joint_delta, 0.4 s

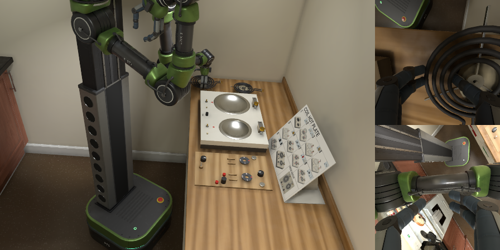R joints -1 61 118 -1 112 1, 303 -213 1598, -47 -1 -88, 88 0 -47, 40, tips 0 -29 145, 12 28 146, -12 28 146. L joints 80 2 83 -22 -61 -135, 128 641 898, 7 -12 -99, -48 86 -14, 42, tips 0 32 145, 12 -28 146, -12 -26 146. Torso joints 825. Base. Camera 971 -1063 2049, -38 69 -62, 85 52 6

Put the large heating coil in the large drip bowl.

R501500500500500500501t500500500i500500500m500500500 L499498510500494498485t500479494i500518496m500518495 B500500500
